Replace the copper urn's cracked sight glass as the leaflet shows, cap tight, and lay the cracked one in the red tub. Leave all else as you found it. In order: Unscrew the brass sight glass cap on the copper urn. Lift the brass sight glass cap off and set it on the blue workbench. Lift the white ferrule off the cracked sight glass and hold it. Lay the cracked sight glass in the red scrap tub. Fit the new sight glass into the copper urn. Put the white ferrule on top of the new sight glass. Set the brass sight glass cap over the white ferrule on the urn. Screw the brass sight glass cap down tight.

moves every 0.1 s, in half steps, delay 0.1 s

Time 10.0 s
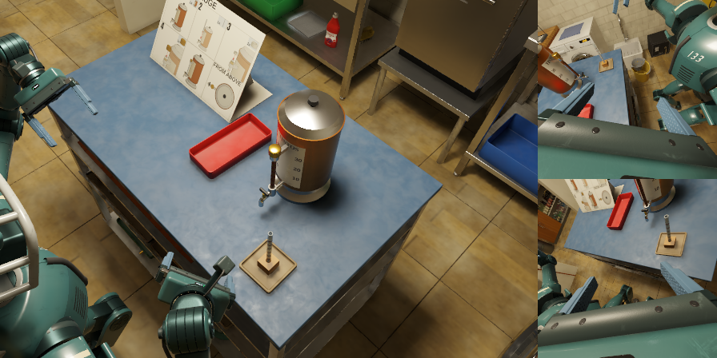C556 R473714345496567574591533475110e480736258 L398710426560554441420542456110e331747465

hold
R500498500 L500498500
R500490500e500490500 L500490500e500490500
R500480500e500478500 L500480500e500480500
R500470500e498468499 L500470500e498468499
R500462500e502462501 L500462500e503462500
R500452500e503456505 L500452500e504454501
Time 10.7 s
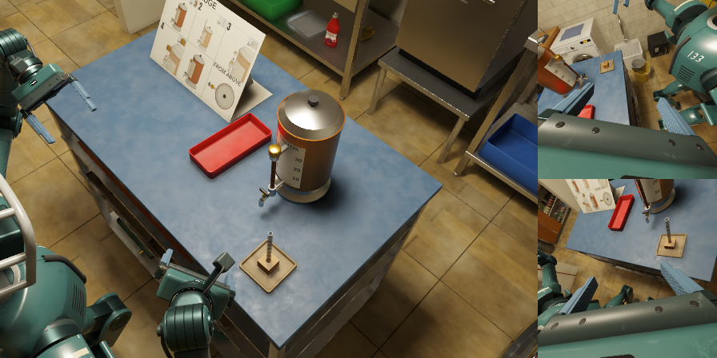C556 R473711345496567574591533475110e480732258 L398706426560554441420542457110e331744465

R500444500e504448508 L500444500e507446501
R500450500e502452504 L500448500e504450501
R500452500e502454501 L500452500e503454500
R500456500e498454499 L500456500e498456499
R500458500e498458499 L500460500e497460500
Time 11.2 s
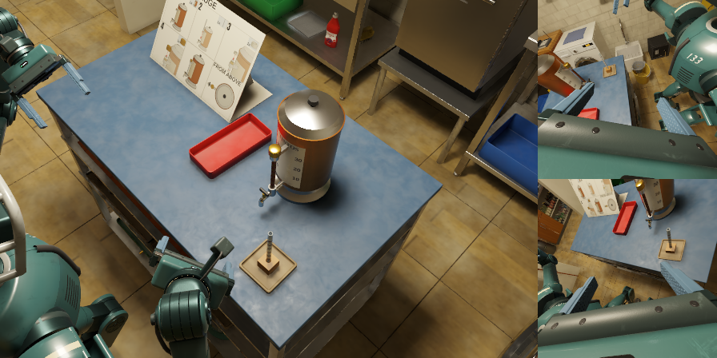C556 R473697345496567574591533475110e481720259 L398693426560554441420542456110e333731465

R500466500e498464499 L500466500e497464500
R500466500e500466500 L500464500e500466500
R500468500e500466500 L500466500e500466500
R500464500e500464500 L500464500e500464500
R500462500e500462500 L500464500e500464500
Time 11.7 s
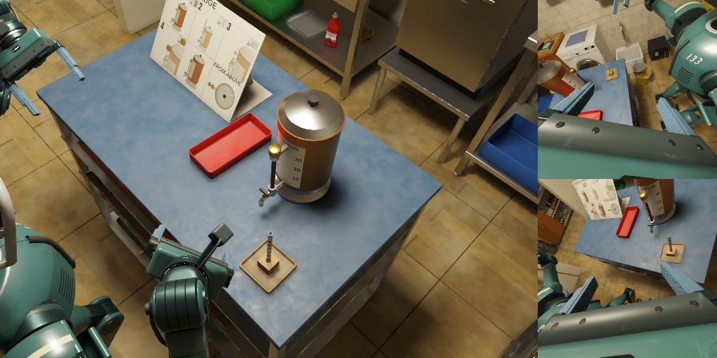C556 R473688345496567574591533475110e481710259 L398683426560554441420542456110e332721465

R500460500e502462501 L500462500e500462500
R500458500e500458500 L500458500e500458500
R500460500e498458499 L500458500e498458499
R500464500e498464499 L500466500e499464502
R500468500e500470500 L500470500e499468502
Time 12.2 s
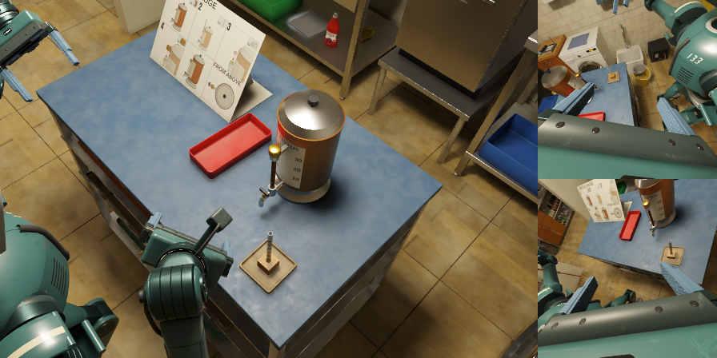C556 R473677345496567574591533475110e480700259 L398673426560554441420542456110e332711465

R500468500e502470501 L500468500e500470500
R500468500e500466500 L500466500e500466500
R500464500e500464500 L500462500e500464500
R500466500e500466500 L500466500e500466500
R500468500e500468500 L500468500e500468500
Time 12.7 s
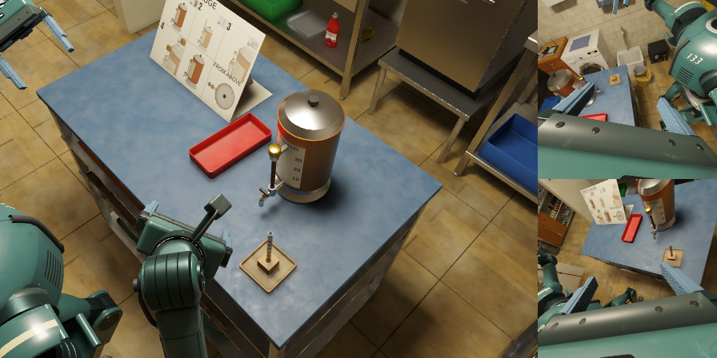C556 R473669345496567574591533475110e481691259 L398664426560554441420542456110e332702465

R500470500e500468497 L500470500e500470500
R500462500e500462497 L500462500e500462500
R500458500e498456496 L500458500e496458499
R500464500e496460492 L500464500e491460498
R500476500e496470492 L500476500e491472498
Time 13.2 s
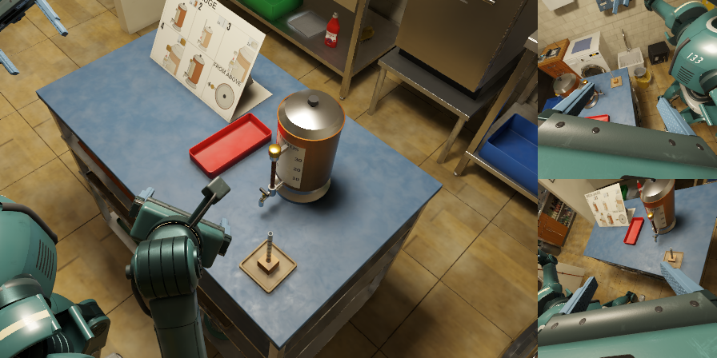C556 R473659345496567574591533475110e480681259 L398655426561554441420542456110e332693465

R500486500e498484496 L500486500e496484502
hold
hold
hold
hold
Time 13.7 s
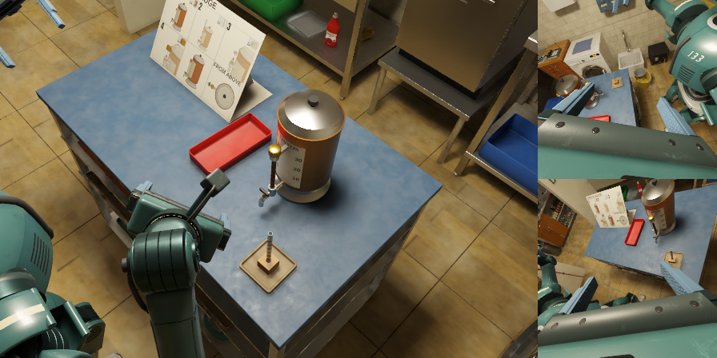C556 R473656345496567574591533475110e480677258 L398651426560554441420542456110e331689465

hold
B501497500
B504492500
B506486500
B508482500
B509478500
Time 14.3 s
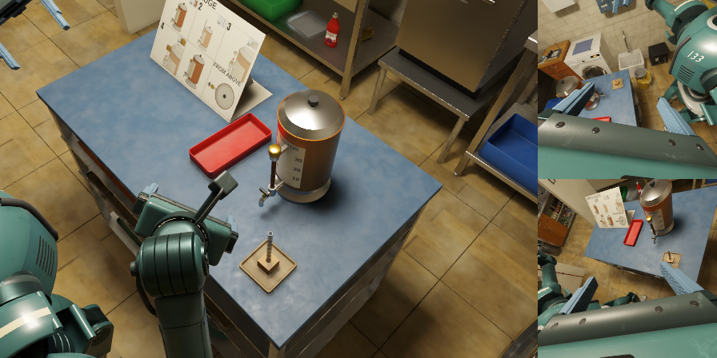C556 R477656344496567574591533475110e483677256 L401651425560554441420542456110e334689463

B511474500
B513471500
B514468500
B515465500
B516463500
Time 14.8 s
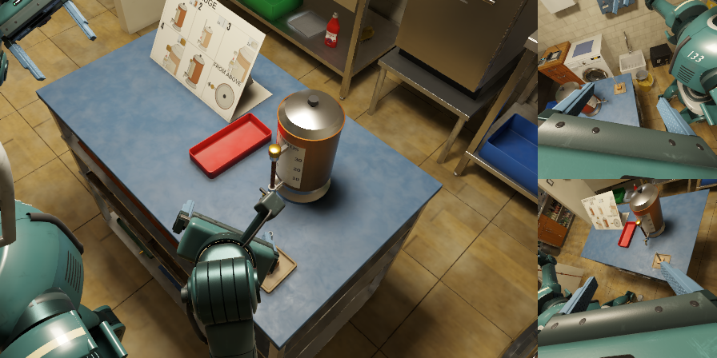C556 R491656336496567574591533475110e496677249 L416651417560554441420542456110e347689456

B517462499
B517461499
B517460500
B517461500
B517462500
